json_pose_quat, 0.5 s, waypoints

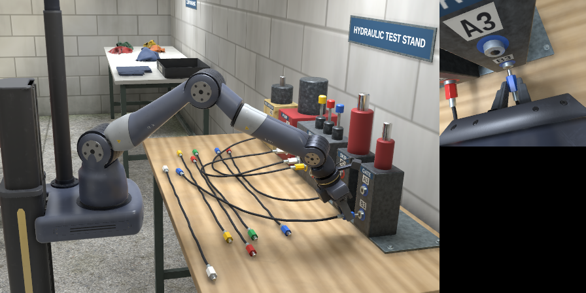R 723 -272 66, 50 0 -87, 1 -100 1, 20. Base. Camera 49 -1508 694, 23 93 -30, 97 -23 2
{"arm": {"position": [0.723, -0.272, 0.066], "rotation": [0.001, 0.966, 0.007, 0.257], "gripper": 0.020}, "base": [0.000, 0.000, 0.000]}

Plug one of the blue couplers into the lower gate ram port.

{"arm": {"position": [0.753, -0.272, 0.069], "rotation": [0.002, 0.964, 0.009, 0.266], "gripper": 0.000}, "base": [-0.001, 0.000, -0.001]}
